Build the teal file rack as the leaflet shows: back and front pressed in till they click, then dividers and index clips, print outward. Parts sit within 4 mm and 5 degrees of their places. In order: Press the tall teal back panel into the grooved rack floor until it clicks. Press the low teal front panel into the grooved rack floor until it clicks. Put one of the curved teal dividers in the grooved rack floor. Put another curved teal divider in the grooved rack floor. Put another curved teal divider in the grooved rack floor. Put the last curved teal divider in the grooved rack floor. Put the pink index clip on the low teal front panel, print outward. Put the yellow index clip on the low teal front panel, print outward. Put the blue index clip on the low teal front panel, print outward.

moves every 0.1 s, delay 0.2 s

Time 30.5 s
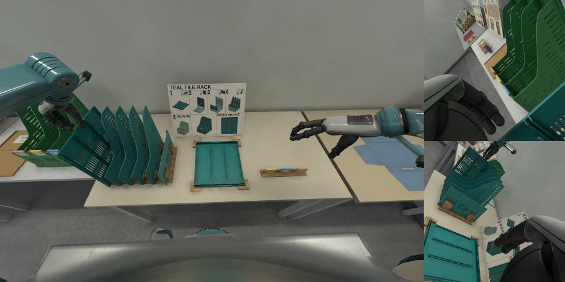C553 R576587309485598510412482545096t515488623i521606624m504606625e629574236 L379595336499600500600501504022t515472625i521435625m504435625e378544269

L500539500e503511501
L500532500
L500523500501500500500
L500516500
L500510500t500494500i500504500m500505500
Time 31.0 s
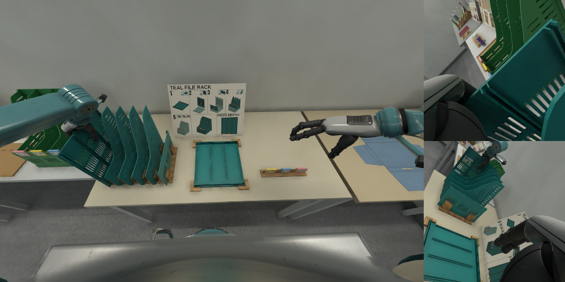C553 R576587309485598510412482545096t515488623i521606624m504606625e629574236 L379615336499600500600501504022t515472625i521435625m504435625e379551271

L500507500
Li500504500m500505500
L500507499t500495500i500504500m500506500
Lt500495500i500504500m500505500
Lt500495500i500504500m500506500
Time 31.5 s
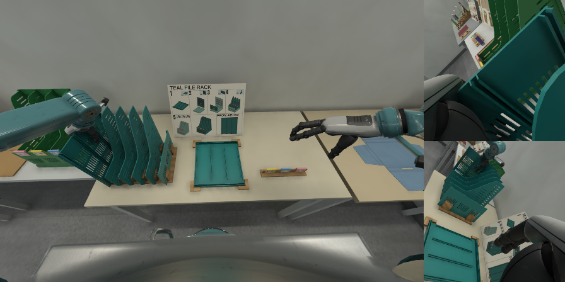C553 R576587309485598510412482545096t515488623i521606624m504606625e628574237 L378617337499600501600501504012t515466625i521439625m504440626e379552271

Lt500495500i500505500m500506500
Lt500495500i500505500m500506500
Lt500500499i500505500m500501499
Lt500498499i500504500m500502499
Lt500490497i500503499m500504498
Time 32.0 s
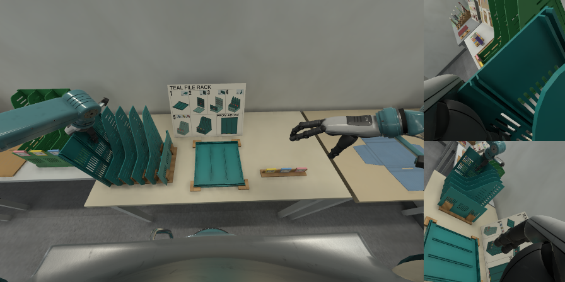C553 R576587309485598510412482545096t515488623i521606624m504606625e628574237 L378617337499600501600501504000t515461625i521445625m504447627e379552271

L500505499t501483494i499507496m500507497
L500498499t502478492i499510495m500508496
L500489499t502480492
L500472499
L500458500
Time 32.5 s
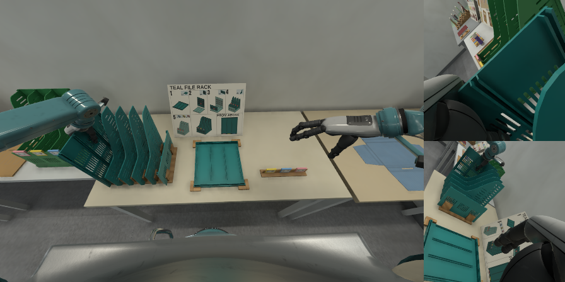C553 R576587309485598510412482545096t515488623i521606624m504606625e629574236 L379617336499600500600501503000t515460625i521447625m503447626e380552270

L500462500
L500474501
L500487500
hold
hold
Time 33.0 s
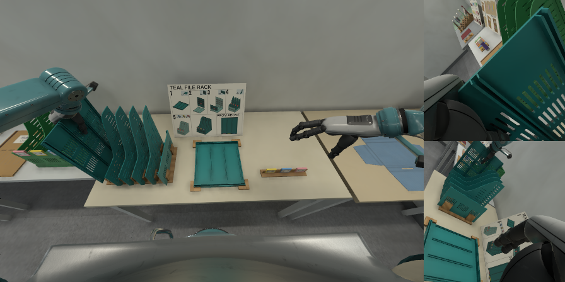C553 R576587309485598510412482545096t515488623i521606624m504606625e629574236 L379602336499600500600501503000t515460624i521447625m503447626e378547269

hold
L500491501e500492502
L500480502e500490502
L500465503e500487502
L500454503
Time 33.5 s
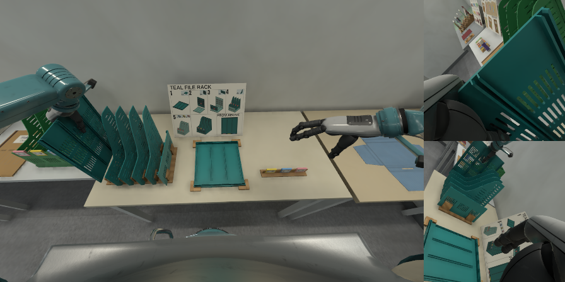C553 R576587309485598510412482545096t515488623i521606624m504606625e629574236 L379599336499600500600501504000t515460624i521447625m503447626e378546269

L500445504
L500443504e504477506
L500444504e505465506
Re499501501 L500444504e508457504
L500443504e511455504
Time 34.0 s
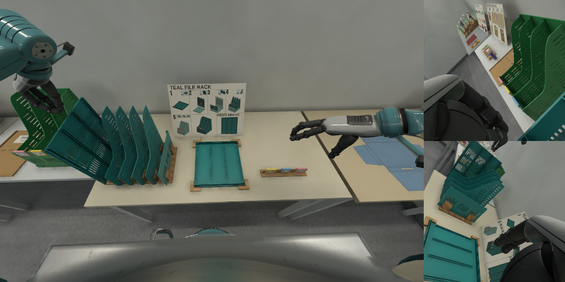C553 R576587309485598510412482545096t515488623i521606624m504606625e629574236 L379573338499600501600501503000t515455623i521447625m504451624e379537271

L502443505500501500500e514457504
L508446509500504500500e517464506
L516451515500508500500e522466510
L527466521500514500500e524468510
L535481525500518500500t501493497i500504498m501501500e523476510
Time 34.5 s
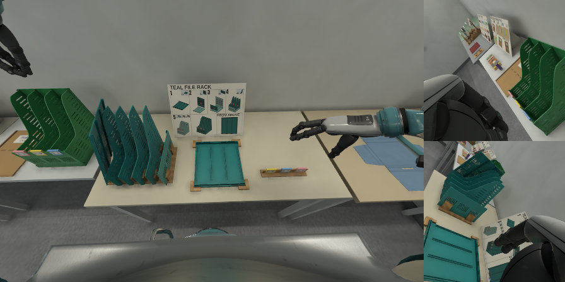C553 R576587309485598510412482545096t515488623i521606624m504606625e629574237 L381544342500600500600500500000t515455623i521447625m504451624e385516273

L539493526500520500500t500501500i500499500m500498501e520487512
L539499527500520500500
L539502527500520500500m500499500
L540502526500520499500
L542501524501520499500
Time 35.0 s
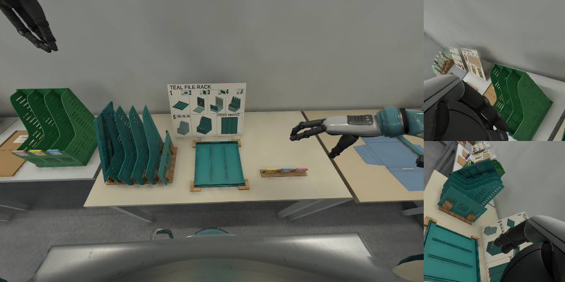C553 R576587309485598510412482545096t515488623i521606624m504606625e629574237 L397537353500600500596500471000t515457623i521446625m504450625e396505279

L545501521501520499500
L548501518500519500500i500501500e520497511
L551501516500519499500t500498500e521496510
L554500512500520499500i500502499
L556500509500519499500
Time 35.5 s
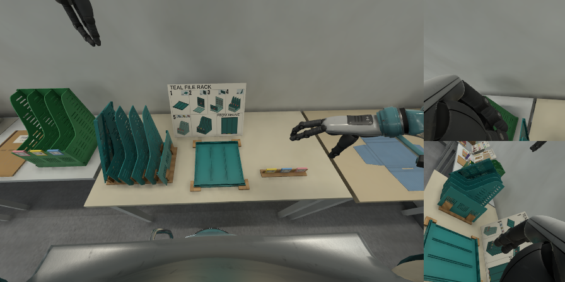C553 R576587309485598510412482545096t515488623i521606624m504606625e629574237 L420538365500600499580500439000t515457623i521445625m504449624e406505287

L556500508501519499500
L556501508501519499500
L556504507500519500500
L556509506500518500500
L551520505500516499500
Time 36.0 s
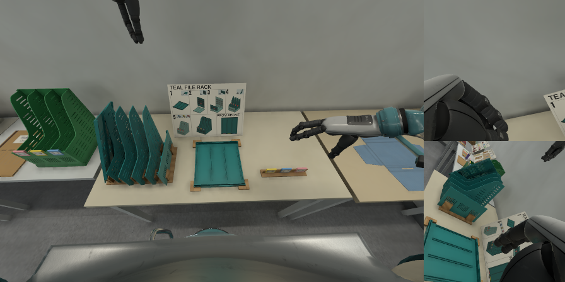C553 R576587309485598510412482545096t515488623i521606624m504606625e629574237 L449538371501600500554499416000t515456624i521446625m504449625e418505293

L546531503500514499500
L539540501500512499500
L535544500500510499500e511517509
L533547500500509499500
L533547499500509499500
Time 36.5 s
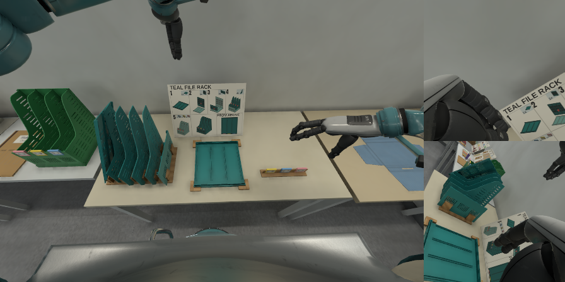C553 R576587309485598510412482545096t515488623i521606624m504606625e629574237 L474550373501600499529498404000t515456624i521446625m504449625e429512299

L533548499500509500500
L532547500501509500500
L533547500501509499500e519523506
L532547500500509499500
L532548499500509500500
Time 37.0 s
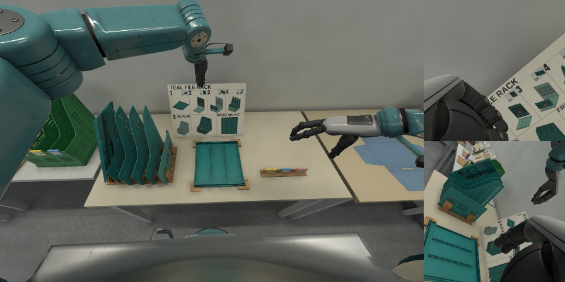C553 R576587309485598510412482545096t515488623i521606624m504606625e629574237 L491574372501600498513498401000t515456624i521446625m504449625e436524303

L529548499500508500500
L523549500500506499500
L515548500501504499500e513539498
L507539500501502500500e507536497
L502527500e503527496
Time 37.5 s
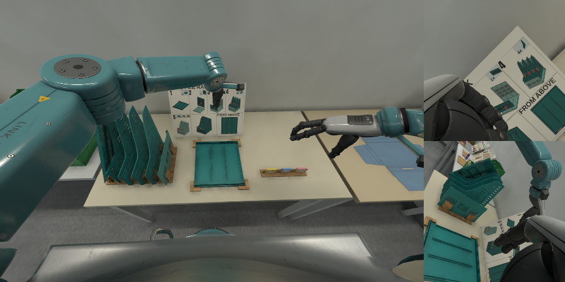C553 R576586309485598510412482545096t515488623i521606624m504606625e629574237 L507602372501600498497498400000t515456624i521446625m504449625e448538304

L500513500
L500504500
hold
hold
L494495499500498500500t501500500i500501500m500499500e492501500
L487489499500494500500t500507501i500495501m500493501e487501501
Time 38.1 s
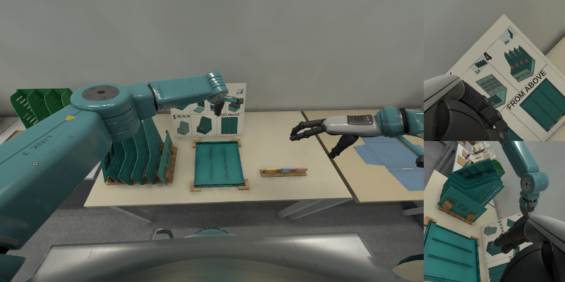C553 R576587309485598510412482545096t515488623i521606624m504606625e629574237 L509612372501600498496498400000t515456624i521446625m504449625e450550303

L476480498500489500500t500515501i500489501m500486501
L468473497500484500500t500516500i500488500m500488500
L462467496500481501500t500512500m500489500
L460466495500480501500
L460466495500480501500
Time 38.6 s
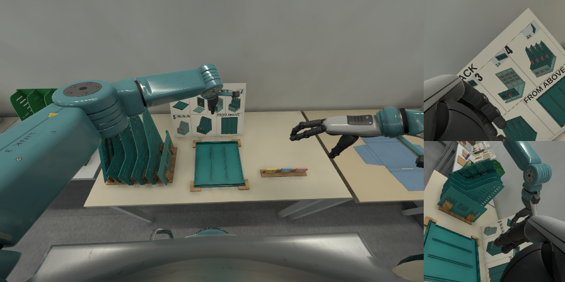C553 R576587309485598510412482545096t515488623i521606624m504606625e628574236 L500604371502600499511499401015t515468625i521437626m504438625e442548304

L459467495500480501500m500499500
L459470493500480501500e479481498
L459475491500480501500e478479496
L459480489500480501500e478483495
L459484487499480501500e478488494
